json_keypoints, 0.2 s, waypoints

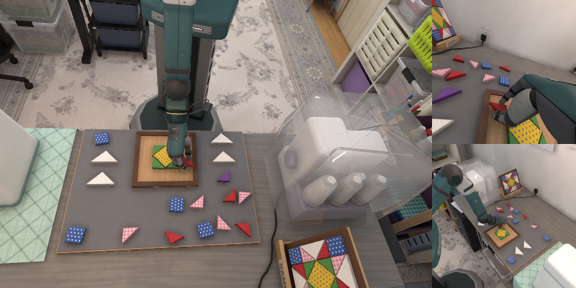R 546 196 55, 3 34 -94, 99 -10 0, 9, tips 15 29 125, 16 62 126, 6 44 69. Base. Camera 937 280 782, -56 -1 -83, -23 96 14
{"arm": {"points": [541.6, 154.7, 168.1, 531.5, 197.1, 55.4, 560.1, 194.2, 55.4], "thumb": [15.5, 29.3, 124.6], "index": [15.9, 62.1, 125.8], "middle": [6.3, 44.0, 68.8]}, "base": [0.0, 0.0, 0.000]}

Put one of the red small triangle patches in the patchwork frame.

{"arm": {"points": [542.2, 152.6, 166.1, 536.3, 194.7, 53.4, 556.2, 192.7, 53.4], "thumb": [16.1, 34.3, 123.6], "index": [16.4, 57.3, 124.6], "middle": [6.2, 43.9, 69.2]}, "base": [0.2, 0.0, 0.000]}
